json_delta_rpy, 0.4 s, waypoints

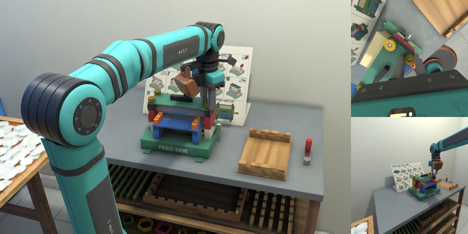R 487 -278 179, 1 0 -100, -83 -55 -1, 25. Base. Camera -545 -185 737, 86 1 -50, -2 -100 -5

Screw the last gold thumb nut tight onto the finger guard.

{"arm": {"position": {"x": 0.2, "y": -0.9, "z": -0.2}, "rotation": {"roll": -0.2, "pitch": 0.4, "yaw": -41.8}, "grip": 0.12}}
